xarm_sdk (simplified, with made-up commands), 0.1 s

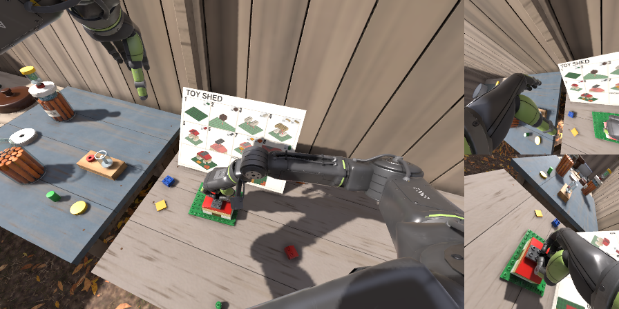R 404 -59 70, -2 -3 -100, 51 86 -4, 2, tips 17 34 105, 18 59 106, 7 44 74, -10 41 66, -21 39 59. L 528 56 431, 0 0 -100, -100 0 0, 96, tips 15 12 123, 21 -106 124, 4 -106 125, -13 -107 122, -28 -104 102. Base. Camera 96 -21 655, 62 -17 -77, -26 -96 0
right.set_servo_cartesian([403.8, -59.5, 70.3, -177.9, -0.4, 149.1])
right.set_gripper_position(19)
right.move_thumb(17.4, 34.3, 104.9)
right.move_index(18.4, 59.1, 106.1)
right.move_middle(6.5, 43.7, 74.0)
right.move_ring(-9.8, 40.6, 65.9)
right.move_little(-21.4, 38.9, 59.3)
left.set_servo_cartesian([527.7, 55.8, 431.2, 179.9, 0.1, -90.0])
left.set_gripper_position(850)
left.move_thumb(15.0, 12.0, 123.1)
left.move_index(21.1, -105.6, 124.2)
left.move_middle(4.0, -106.2, 125.3)
left.move_ring(-12.6, -106.9, 121.5)
left.move_little(-28.2, -104.4, 102.2)
base.move(0.0, 0.0, 0.0)

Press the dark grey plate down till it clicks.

right.set_servo_cartesian([399.8, -61.8, 55.4, -177.0, -0.5, 149.0])
right.set_gripper_position(61)
right.move_thumb(17.4, 31.3, 108.9)
right.move_index(17.4, 63.2, 111.1)
right.move_middle(6.5, 43.8, 74.7)
right.move_ring(-9.9, 40.0, 65.7)
right.move_little(-21.2, 39.0, 59.5)
left.set_servo_cartesian([528.0, 55.7, 431.2, 179.8, 0.1, -90.0])
base.move(-0.1, 0.1, 0.0)
